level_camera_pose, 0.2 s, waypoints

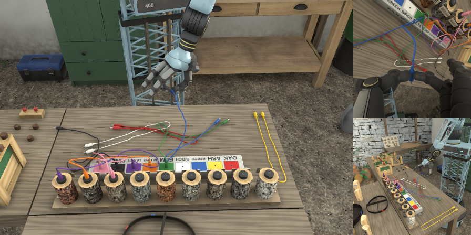R -33 735 929, -34 91 -25, -83 -42 -38, 4, tips 0 -15 157, 30 95 176, 0 12 160, -30 99 175. Camera 1751, -1 69 73, 100 1 0
R492684482466591475417458462004t500500500i500500500m500500500r500500500

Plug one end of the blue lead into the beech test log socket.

R489680470456580459416447488000t500519488m500468476
